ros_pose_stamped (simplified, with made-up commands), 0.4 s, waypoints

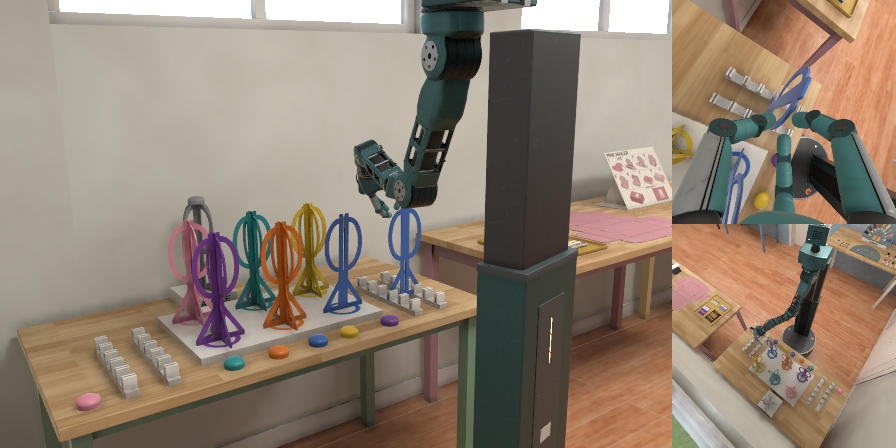R 494 -292 1031, -12 -56 -82, -98 22 0, 24, tips 0 -20 152, 17 10 152, -17 10 152. Base. Camera -708 1168 1416, 68 -70 -22, -72 -70 -2
pose: {position: {x: 0.4935, y: -0.2922, z: 1.0310}, orientation: {x: 0.597, y: -0.743, z: 0.190, w: 0.236}}
gripper: {position: 0.0236}
thumb: {thumb_x: 0.0000, thumb_y: -0.0204, thumb_z: 0.1520}
index: {index_x: 0.0173, index_y: 0.0100, index_z: 0.1522}
middle: {middle_x: -0.0173, middle_y: 0.0100, middle_z: 0.1520}
base: {forward: 0.0000, left: 0.0000, turn_left: 0.000}

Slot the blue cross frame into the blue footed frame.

pose: {position: {x: 0.4833, y: -0.3073, z: 1.0082}, orientation: {x: 0.597, y: -0.743, z: 0.190, w: 0.236}}
gripper: {position: 0.0104}
thumb: {thumb_x: 0.0000, thumb_y: -0.0134, thumb_z: 0.1520}
index: {index_x: 0.0106, index_y: 0.0065, index_z: 0.1522}
middle: {middle_x: -0.0119, middle_y: 0.0072, middle_z: 0.1521}
base: {forward: 0.0001, left: 0.0000, turn_left: 0.000}
